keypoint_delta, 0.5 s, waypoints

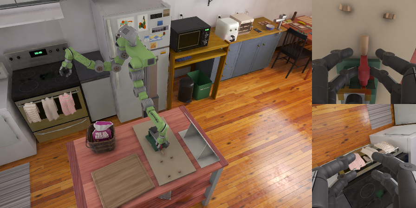R -891 1278 1752, -41 90 -14, -89 -43 -14, 27, tips 18 -21 146, 18 21 147, -18 21 146, -18 -22 147. L 64 1569 1101, 0 100 -1, -86 0 -51, 37, tips 18 27 147, 18 -27 147, -18 -15 144, -18 16 144. Base. Camera 1666, 0 69 72, 100 -1 0

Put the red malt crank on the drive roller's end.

R499501502500499499500499499 L500493500490500495508500506t500506500i500494500m500491500r500509500 B500500500
